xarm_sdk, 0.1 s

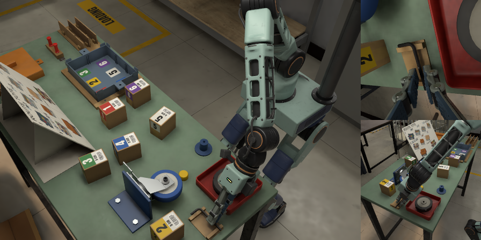R 545 246 34, 50 2 -87, -87 -4 -50, 13. Base. Camera 943 583 1025, -41 -52 -75, -79 61 1
arm.set_servo_cartesian([545.4, 246.1, 34.0, -150.0, 0.0, -87.4])
arm.set_gripper_position(78)
base.move(0.0, 0.0, 0.0)

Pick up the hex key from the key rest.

arm.set_servo_cartesian([547.6, 245.6, 30.0, -149.9, 0.0, -87.5])
base.move(-0.1, 0.1, 0.0)
